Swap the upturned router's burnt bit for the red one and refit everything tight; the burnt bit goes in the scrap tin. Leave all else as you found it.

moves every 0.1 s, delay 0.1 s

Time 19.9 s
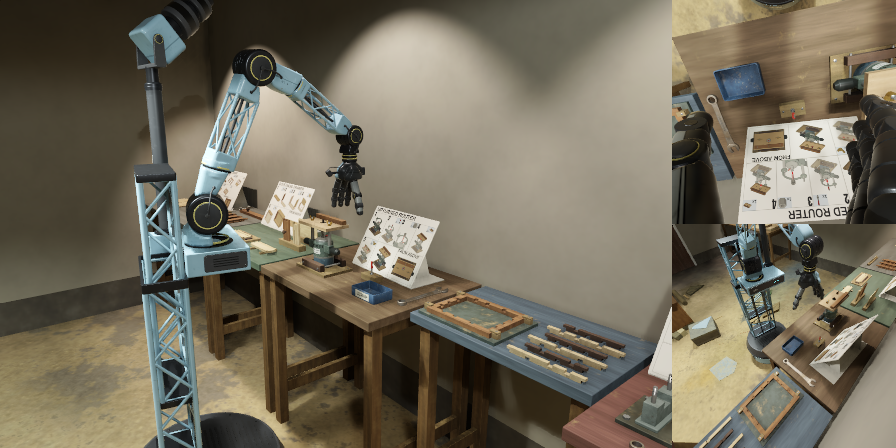C514 R514596725501600500460500592152t500408676i530590678m500590678r470590678e434468663

hold
Ri500503499r500503499
Ri500513494r500513494
Ri500520490r500520490
Ri500527483r500527483
Ri500521485r500521485
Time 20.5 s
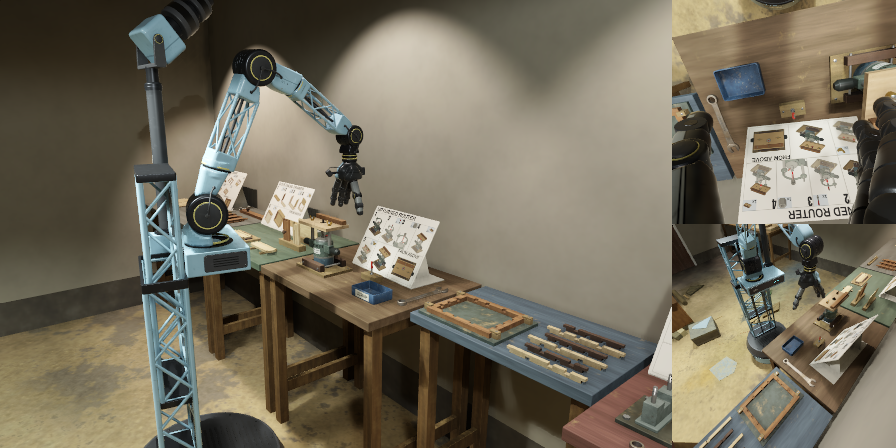C514 R514596725501600500460500592152t500408676i530606671m500590678r470606671e434468663

Ri500514489r500514489
Ri500507494r500507494
hold
Rt500496498m500498500
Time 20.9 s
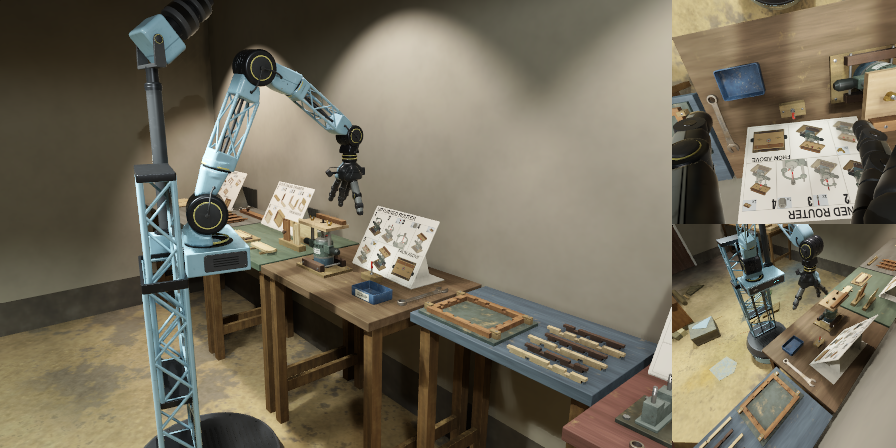C514 R514596725501600500460500592152t500407676i530624657m500590678r470624657e434468663

Rt500493495m500499499
Rt500499499m500486505
Rt500519507m500486504
Rt500521509m500486504
Rt500519507m500485503
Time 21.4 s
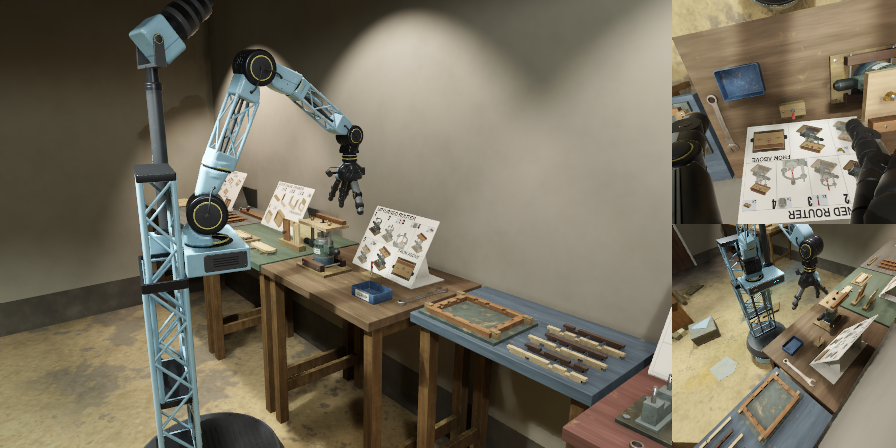C514 R514596725501600500460500592149t500407675i530625657m500579681r470625657e434468663

Rt500512504m500485503
Rm500485502
Rt500506501m500487501
Rt500505500m500490500
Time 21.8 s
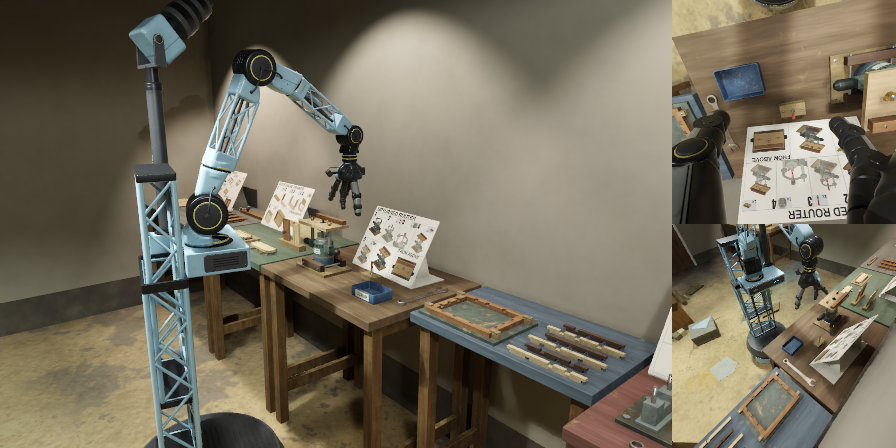C514 R514596725501600500460500592112t500426682i530625657m500562685r470625657e434468663

Rt500505500m500492500
Rt500506500m500493499
Rt500507500m500494499
Rt500508500m500495499
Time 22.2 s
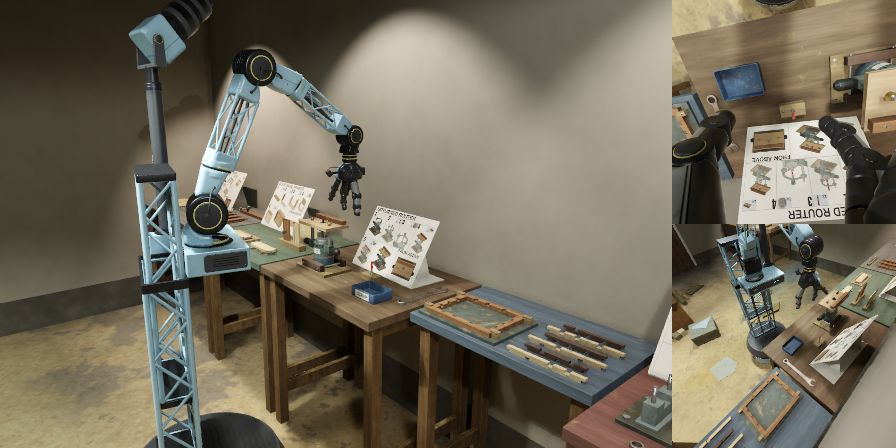C514 R514596725501600500460500592095t500432683i530625657m500550685r470625657e434468663

R499500503t500490493m500527494
R493503514500497500500t500491493m500525494
R487505526500495500500t500496494m500516495
R484507534500494500500t500504497m500499497
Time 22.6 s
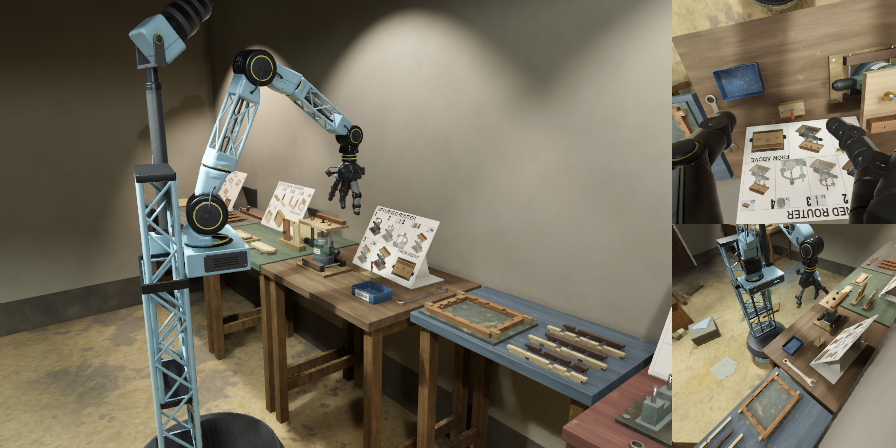C514 R513596727501600500459500591111t500431679i530625657m500565681r470625657e435469664

R484506535500494500500t500509499m500492499
R484506534500493500500t500510500m500491500
R483506533500493500500t500510500m500490500
R483507533500494500500t500506500m500489500
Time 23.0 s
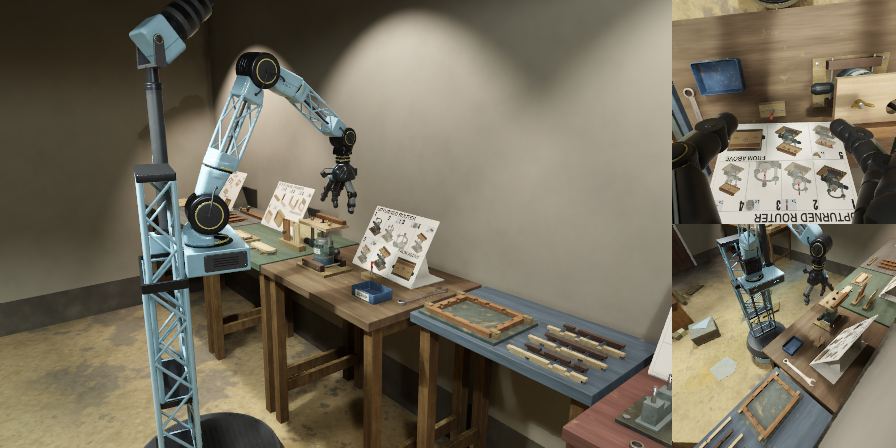C514 R506599740501600500451501587101t500438676i530625657m500562678r470625657e437470669

R483506534501494500500t500505500m500489500
R484506534501494500500t500505500m500489500
R484506533500494500500t500507500m500488500
R484506533500494500500t500508500m500488500
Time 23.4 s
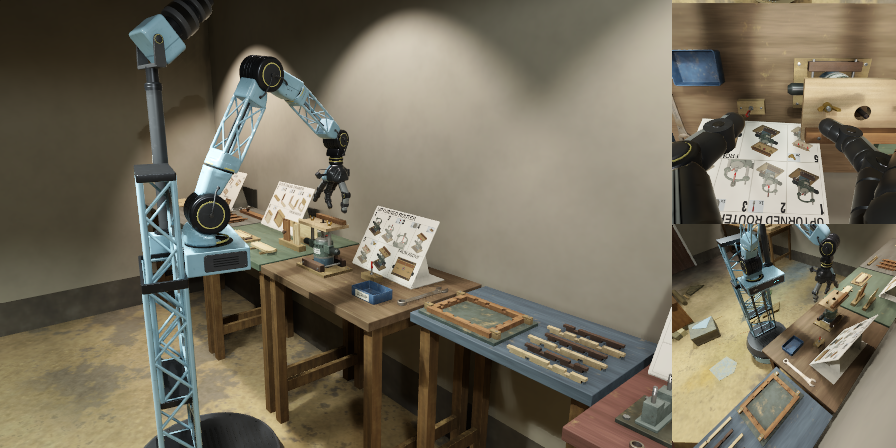C514 R500601754501600500444500583081t500444676i530625657m500549678r470625657e439472675

R484507534500493500500t500509500m500488500
R484506534501493500500t500510500m500489500
R483507533501494500500t500511500m500489500
R484506533501494500500t500512500m500495500
